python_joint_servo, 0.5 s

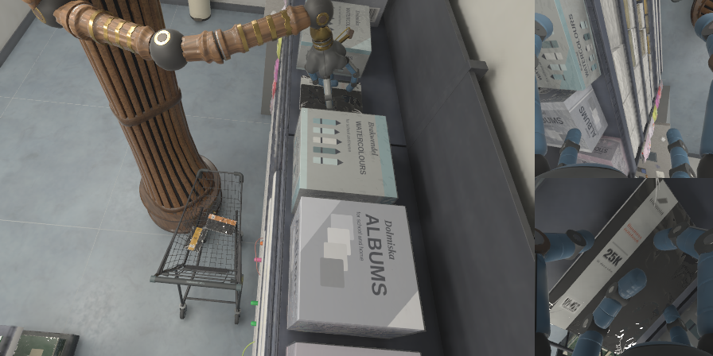R joints -15 93 -71 49 73 -87 108, 795 325 1674, 25 24 -94, 69 -72 0, 139, tips 0 -59 179, 59 1 179, -1 99 177, 19 0 147. L joints 89 115 -31 134 131 -108 142, 358 332 1897, 28 17 -94, -15 -96 -22, 195, tips 0 110 179, 110 0 179, 0 -110 179, -110 0 179. Torso joints 823. Camera 1233 -412 2462, -34 38 -86, 65 75 7
right.servo_j([-0.267, 1.623, -1.248, 0.852, 1.275, -1.512, 1.892])
right.gripper.move(0.139)
right.move_thumb(0.000, -0.059, 0.179)
right.move_index(0.059, 0.001, 0.179)
right.move_middle(-0.001, 0.099, 0.177)
right.move_ring(0.019, 0.000, 0.147)
left.servo_j([1.556, 2.005, -0.541, 2.342, 2.280, -1.878, 2.474])
left.gripper.move(0.195)
left.move_thumb(0.000, 0.110, 0.179)
left.move_index(0.110, 0.000, 0.179)
left.move_middle(0.000, -0.110, 0.179)
left.move_ring(-0.110, 0.000, 0.179)
torso.move(0.823)

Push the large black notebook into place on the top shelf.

right.servo_j([-0.291, 1.627, -1.252, 0.840, 1.260, -1.504, 1.884])
right.gripper.move(0.124)
right.move_thumb(0.000, -0.036, 0.172)
right.move_index(0.060, 0.001, 0.179)
right.move_middle(0.000, 0.069, 0.179)
right.move_ring(0.018, 0.000, 0.147)
left.servo_j([1.558, 2.003, -0.539, 2.343, 2.281, -1.879, 2.474])
